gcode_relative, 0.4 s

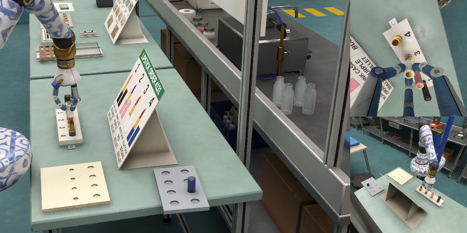R 364 289 108, 0 0 -100, -54 84 0, 18, tips 0 -16 146, 15 9 147, -15 9 146. Base. Camera 324 -1473 883, 21 88 -43, 97 -23 0

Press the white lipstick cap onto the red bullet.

G91 G1 X-0.5 Y-0.1 Z-9.1 A0.0 B0.0 C0.0 S2.6
M100 (index) -0.8 0.4 -1.1
M100 (middle) -0.3 -1.2 0.8
